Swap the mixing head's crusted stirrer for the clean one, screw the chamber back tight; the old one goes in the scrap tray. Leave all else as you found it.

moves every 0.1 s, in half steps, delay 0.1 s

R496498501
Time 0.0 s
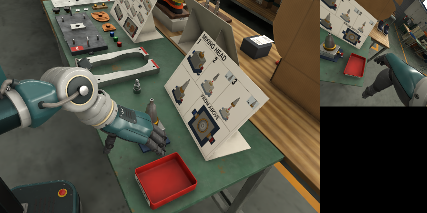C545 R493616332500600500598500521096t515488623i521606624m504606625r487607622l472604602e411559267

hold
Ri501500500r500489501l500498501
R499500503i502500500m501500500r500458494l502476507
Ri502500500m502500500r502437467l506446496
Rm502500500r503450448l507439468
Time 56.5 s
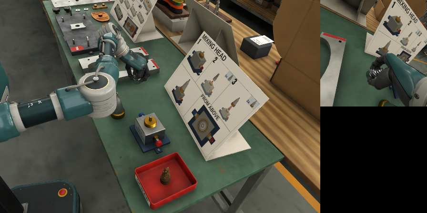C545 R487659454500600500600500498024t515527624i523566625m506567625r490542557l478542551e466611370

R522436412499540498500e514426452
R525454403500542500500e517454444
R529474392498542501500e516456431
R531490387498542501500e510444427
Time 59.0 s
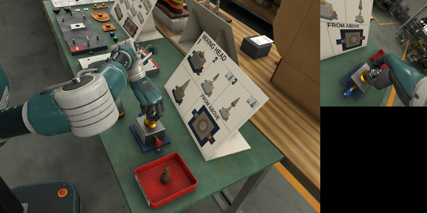C545 R503652394500600500573500432024t515527624i523566625m506567625r490543556l478542551e471584332

hold
hold
R496504501500480500500
R496506501500458500500
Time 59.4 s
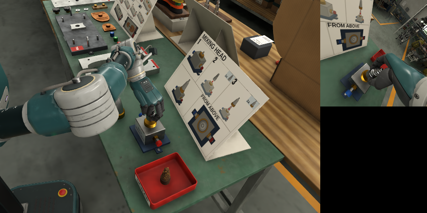C545 R503653395500600500574500432024t515527624i523566625m506567625r490543556l478542551e471584333

R498506501500446500500
R498508501500448500500
R498508501500464500500
Re498498490
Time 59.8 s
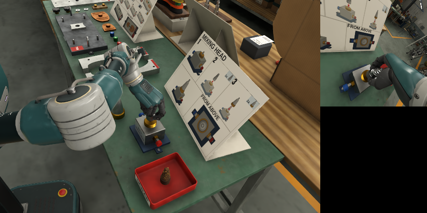C545 R503653395501600500592499461024t515527624i523566625m506567625r490543556l478542551e470584325

hold
hold
R498506501
R498506501500488500500
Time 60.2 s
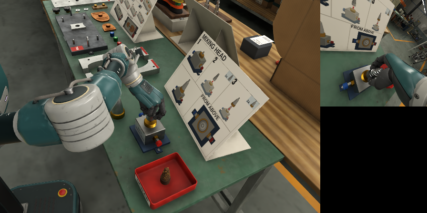C545 R503653395501600500593499464024t515527624i523566624m506567625r490543556l478542551e470583324

R498508501500468500500
R497508499500452500500
R497508499500446500500
R497508499500456500500t500520493i499493498
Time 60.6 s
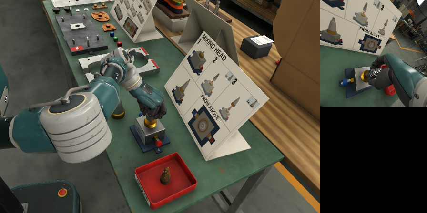C545 R503653395501600500599499486024t515527624i523566624m506567625r490543556l478542551e470583318

R498506501500476500500
hold
hold
hold
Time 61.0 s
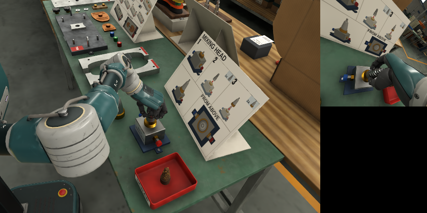C545 R503654395500600500600500502024t514527624i523566624m506567625r490543556l478542551e469585313

hold
Rt502520494
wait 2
R499498503
hold
